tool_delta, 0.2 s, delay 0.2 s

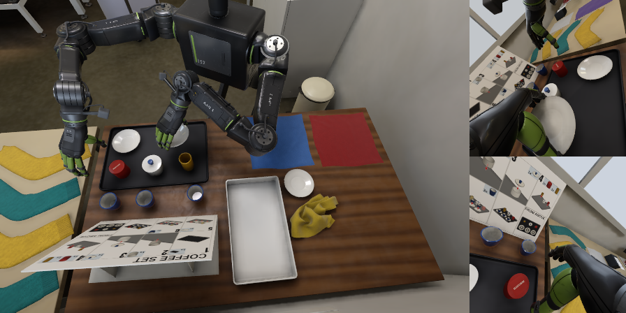R -469 651 315, 0 100 -1, -28 -1 -96, 96, tips 15 -7 123, 21 106 123, 4 108 124, -13 110 120, -28 108 100. L -228 683 430, -1 100 -2, 65 2 76, 96, tips 16 18 119, 22 -107 123, 4 -101 125, -13 -98 122, -28 -106 101. Base. Camera 802, 1 90 44, 100 -1 0

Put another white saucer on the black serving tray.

R500500500t500492498i500503499m500502500r500500500l500500500 L557487507500500505496t497491502i499509502m500508501r500502501l500500500 B500500500
